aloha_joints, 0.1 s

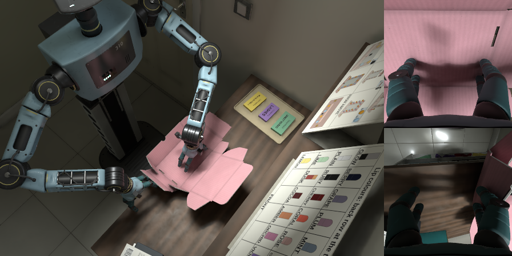R joints 44 69 -71 116 64 -59 -42, 422 -239 934, 20 21 -96, -1 98 21, 103, tips 19 -60 132, 19 60 131, -19 59 132, -19 -59 131. L joints 67 15 -103 77 71 -67 -22, 445 36 854, 0 0 -100, 0 100 0, 112, tips 19 66 131, 19 -66 131, -19 -66 131, -19 66 131. Torso joints 829. Base. Camera 804 -364 2151, -31 35 -89, 76 65 -1
[1.163, 0.269, -1.806, 1.338, 1.237, -1.161, -0.380, 1.00, 0.019, 0.066, 0.131, 0.019, -0.066, 0.131, -0.019, -0.066, 0.131, -0.019, 0.066, 0.131, 0.774, 1.201, -1.246, 2.023, 1.122, -1.022, -0.727, 0.92, 0.019, -0.060, 0.132, 0.019, 0.060, 0.131, -0.019, 0.059, 0.132, -0.019, -0.059, 0.131, 0.829, 0.000, 0.000, 0.000]

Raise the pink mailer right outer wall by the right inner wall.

[1.179, 0.303, -1.802, 1.386, 1.240, -1.175, -0.372, 0.83, 0.019, 0.053, 0.131, 0.019, -0.053, 0.131, -0.019, -0.053, 0.131, -0.019, 0.053, 0.131, 0.872, 1.203, -1.196, 2.033, 1.229, -1.222, -0.764, 1.00, 0.019, -0.066, 0.131, 0.019, 0.067, 0.132, -0.019, 0.066, 0.131, -0.019, -0.066, 0.131, 0.828, 0.000, 0.000, 0.000]
